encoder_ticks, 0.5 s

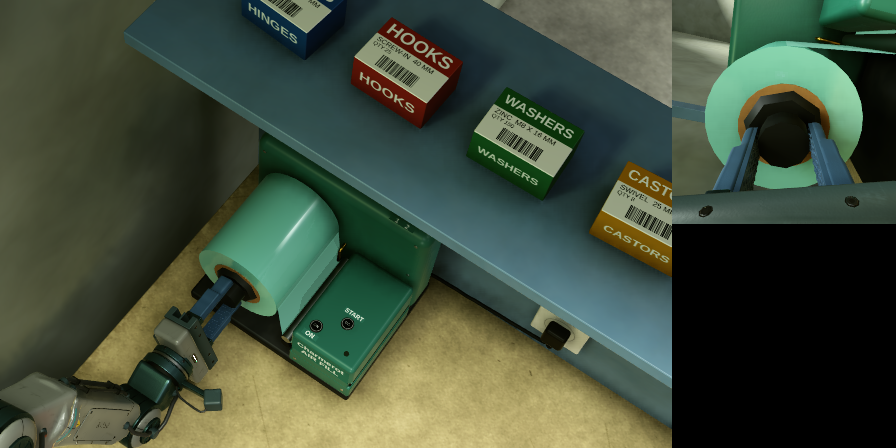R joints 74 46 -12 111 8 -66 -102, 119 -691 150, 1 -100 0, -29 0 -96, 40. Torso joints 568. Camera -313 -164 1627, 22 -43 -88, -82 -57 7
2888,2576,1916,3311,2138,1299,890,40,568

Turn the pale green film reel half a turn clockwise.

2930,2571,1968,3310,2132,1295,1033,29,568
